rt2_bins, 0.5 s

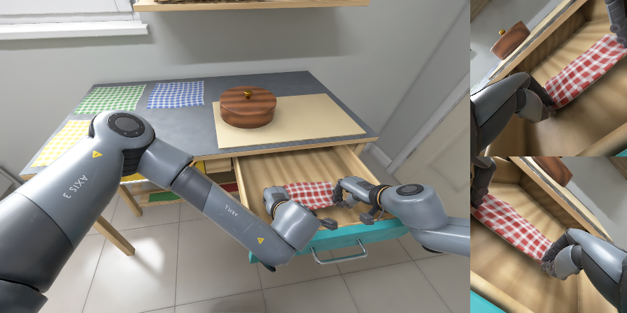R 456 -327 693, 11 2 -99, 97 22 11, 0, tips 17 39 123, 24 53 125, 6 51 124, -14 43 56. L 431 -125 686, 12 1 -99, -99 -9 -12, 0, tips 16 -37 124, 24 -51 125, 6 -49 124, -14 -43 56. Base. Head 0 45. Camera 131 0 1219, 71 0 -71, 0 -100 0

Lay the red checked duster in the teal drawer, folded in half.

0 125 128 129 128 128 128 202 124 94 140 130 152 134 128 149 135 128 126 136 125 128 130 128 128 128 203 124 163 141 131 101 134 128 104 135 128 130 136 128 128 128 128 128
